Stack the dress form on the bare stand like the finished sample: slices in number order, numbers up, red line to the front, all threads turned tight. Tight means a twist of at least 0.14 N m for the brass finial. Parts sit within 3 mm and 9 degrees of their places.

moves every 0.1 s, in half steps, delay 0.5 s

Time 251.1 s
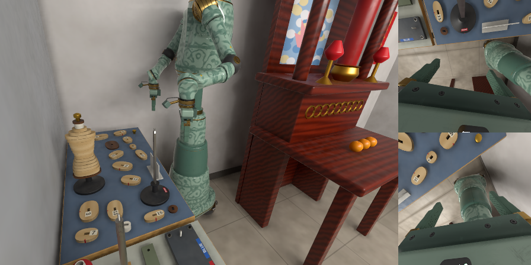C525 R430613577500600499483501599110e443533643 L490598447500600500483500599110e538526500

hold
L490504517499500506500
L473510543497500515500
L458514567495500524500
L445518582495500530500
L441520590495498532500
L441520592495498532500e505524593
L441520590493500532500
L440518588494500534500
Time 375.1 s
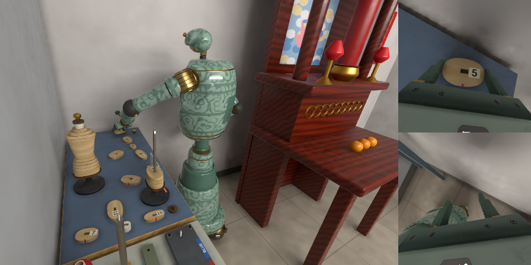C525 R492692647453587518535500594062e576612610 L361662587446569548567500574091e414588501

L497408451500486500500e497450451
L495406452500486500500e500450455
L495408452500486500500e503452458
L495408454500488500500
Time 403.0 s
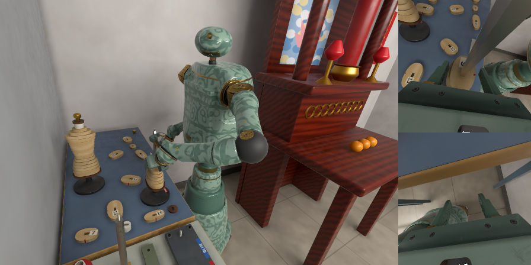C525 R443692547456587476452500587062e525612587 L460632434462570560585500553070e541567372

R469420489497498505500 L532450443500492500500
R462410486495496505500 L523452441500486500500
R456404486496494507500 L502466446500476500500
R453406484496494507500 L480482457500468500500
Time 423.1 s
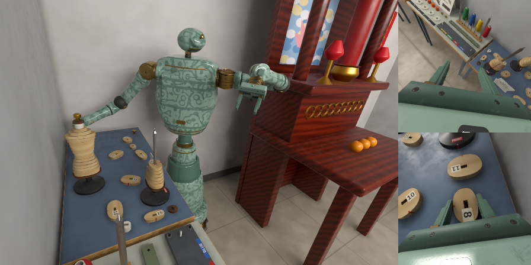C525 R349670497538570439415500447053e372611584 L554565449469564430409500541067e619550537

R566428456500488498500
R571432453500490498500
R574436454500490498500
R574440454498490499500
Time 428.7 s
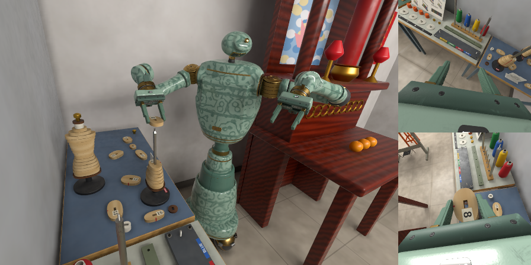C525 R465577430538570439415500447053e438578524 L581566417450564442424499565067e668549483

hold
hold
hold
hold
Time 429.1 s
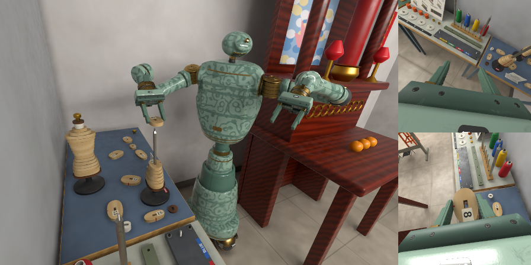C525 R464577430538570439415500447053e438578524 L580565417450564442424500565067e668549482

hold
hold
hold
R497514505500502500500
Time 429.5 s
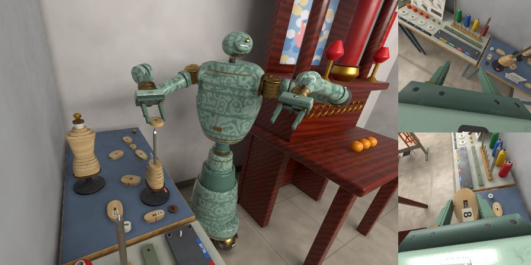C525 R464577430538570439415500447053e438578524 L580565417450564442424500565067e668549483

R494528508
R495534505500502498500
R499530502
R500530502
R500532502
R500540502
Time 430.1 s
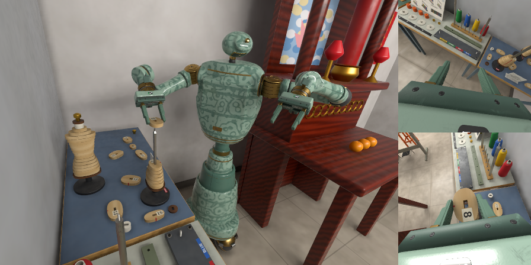C525 R463581431537570439415500448053e438580526 L580565417450564442424500565067e668549483

R500550500
R500568500
R500586502
R500596502
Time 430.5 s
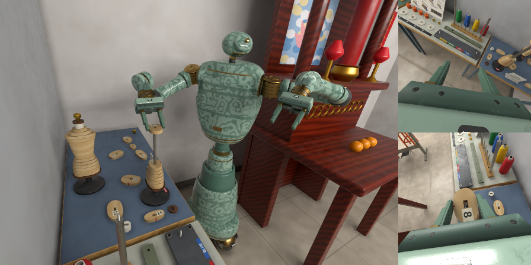C525 R463588431538569438414500448053e438584528 L580565417450564442424500565067e668549483

R500594502
R500588502
R500574502
R500550502
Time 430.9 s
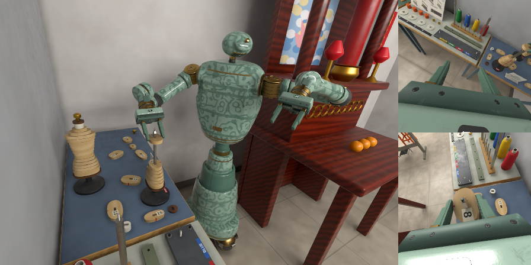C525 R463602431538569438414500448053e441592532 L580565417450564442424500565067e668549483

R500530502500500502516
R500516502
hold
hold
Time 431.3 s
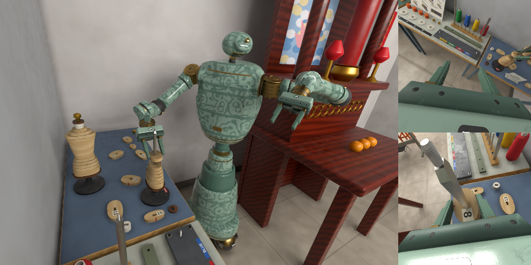C525 R463621431538569438414501448053e445600535 L580565417450565442424500565067e668549483

hold
hold
hold
R487478522500500500533e488502517
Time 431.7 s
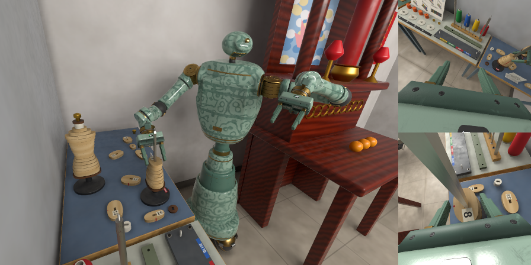C525 R463626431537570439414500448069e446601536 L580565417450564442424500565067e668549483

R472458548
R458450567500506500500
R451452579500514500500
R447474588500520500500
R446500593501526498500
R446518595501528498500e479508612
R446528597500528498500
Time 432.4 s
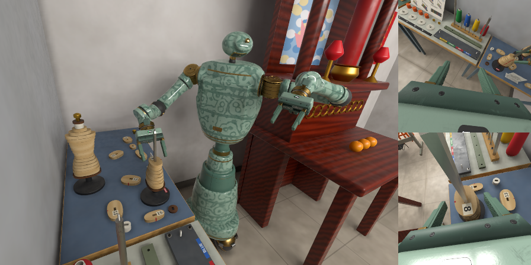C525 R459620437536570438414500449102e440601543 L580566417450564442424500565067e668550483

R448536596500528500500
R448538596500528500500
R452538593500528500500e507488609
R452540593502528500500e516486605
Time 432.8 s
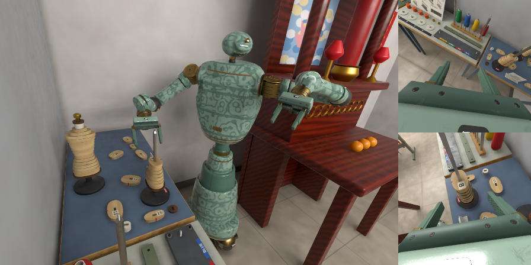C525 R448616456526569433406500465102e432601565 L580565417450564442424500565067e668549483

R450542594502530500500e523484601
R452542593500530500500e532486595
R452542595500530500500e544494591
R450542596500530500500e556500583
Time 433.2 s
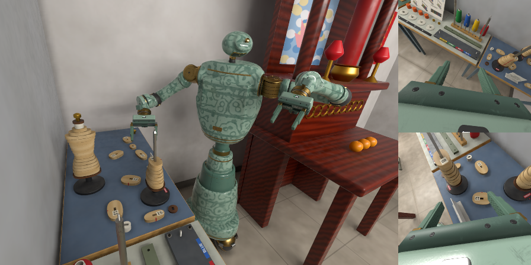C525 R437624477511569428401501485102e432600590 L580565417450564442424500565067e668549483

R450540596500530502500e566506573
R451540598502532501500
R451540600502534500500
R449540600500534500500
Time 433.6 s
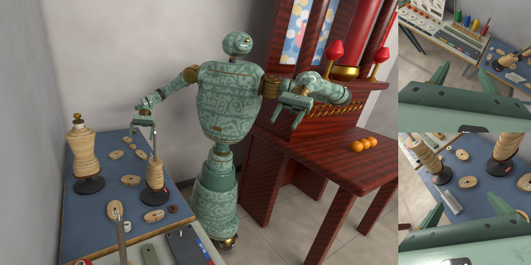C525 R427632497496569428400501507102e439597611 L580565417450564442424500565067e668550483

R450540602500534502500
R450540602502536501500
R452538602502536500500
R452536602500536500500
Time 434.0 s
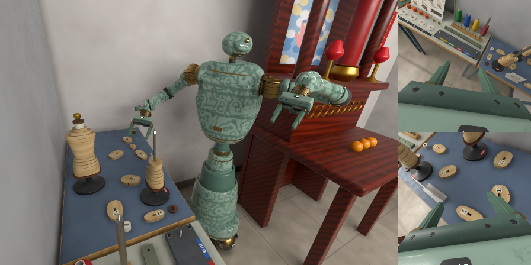C525 R417641518480569431404501529102e453597626 L580565417450564442424500565067e668549483

R452536602500536502500
R454536601502536501500e554518504
R462530583502530501500e543518498
R471522562500522500500e528514496
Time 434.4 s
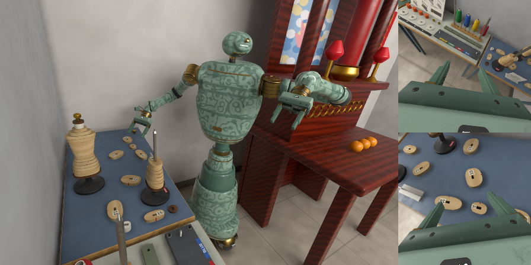C525 R406649540463569438415501552102e467598634 L580565417450564442424500565067e668550483

R485512532500514500500e516510496
R494506512e508506498
hold
hold
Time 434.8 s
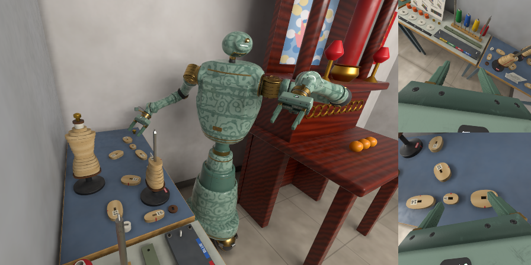C525 R396656561448570450431500572102e477600635 L580565417450564442424500565067e668549483

hold
R486520493500502500500
R472540486
R463548480500502500500
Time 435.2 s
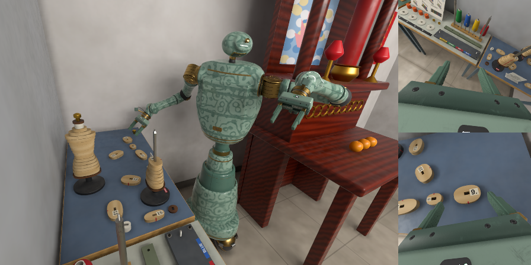C525 R393659567444569454437500577102e479601635 L580565417450564442424500565067e668550482

R464544479
R473532482
R483520488
R492510494
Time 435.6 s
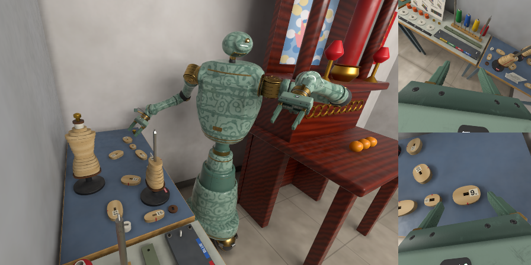C525 R390663566444569455437500578102e476604632 L581565417450564442424500565067e668550483

hold
hold
R500500502500502500478
hold
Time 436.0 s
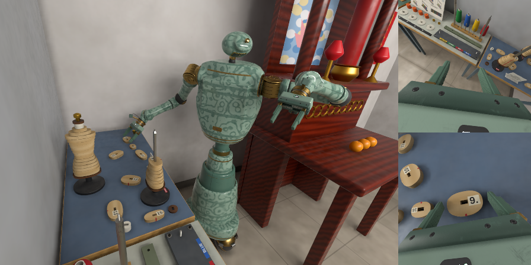C525 R384670562444569455438500578102e470607626 L580565417450564442424500565067e668550482

R500498500500500500500
hold
hold
R500498500500500500496
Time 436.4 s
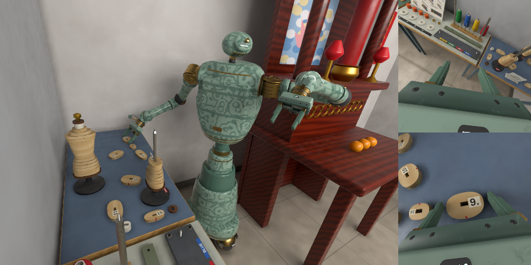C525 R384671562443569456438500579094e470608625 L580565417450564442424500565067e668550482

R500492500
R500466498
R503438493
R512420473
R521412450500502500500
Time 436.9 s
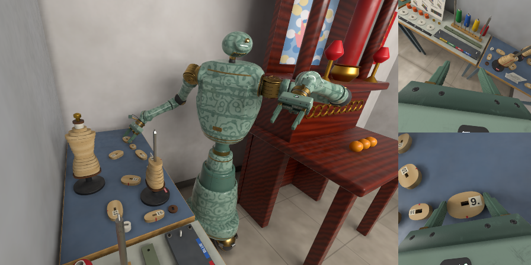C525 R384671561443569456438500579083e470608625 L580565417450564442424500565067e668550482

R526416434502504500500
R530424425
R534426418500504500500e485532454
R536430416500504500500e479534443
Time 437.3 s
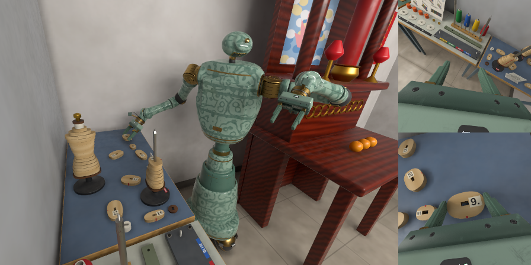C525 R384661560443570456438500579083e471606628 L580565417450564442424500565067e668550482

R536434416e469530437
R536434416502502500500e463526430
R538434415502504500500
R538438415500504500500
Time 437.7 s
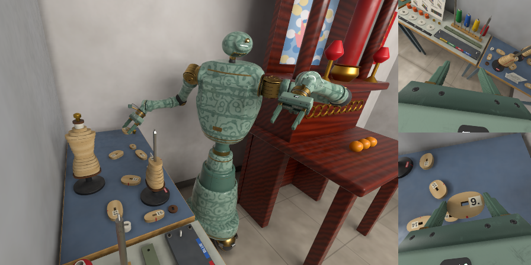C525 R390644546443570458440499580083e470611621 L580565417450564442424500565067e668550482

R540440415500504500500
R542440416500504498500
R542438416500504500500
R544440414500506500500
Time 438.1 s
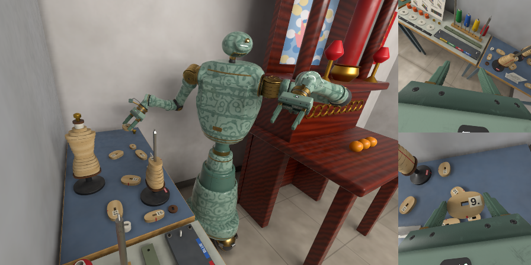C525 R398629527441570460442499582083e463618606 L580565417450564442424500565067e668549483

R544440414
R546442415500504500500
R548442415500504500500
R550444416500504502500
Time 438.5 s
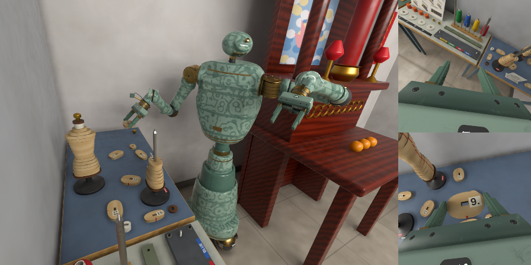C525 R407616509440571462445499584083e458622581 L580565417450565442424500565067e668549483

R552444416500504502500e535464393
R552448416498504500500e532458406
R554450416e535454414
R557452417498502500500e534452426
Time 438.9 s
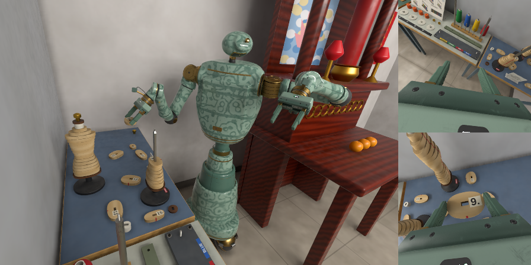C525 R416604490439571464449499586083e464621550 L580565417450565442424500565067e668549482

R561456418e532450435
R565460417e532450441
R567466417498498500500
R569470416498496500500
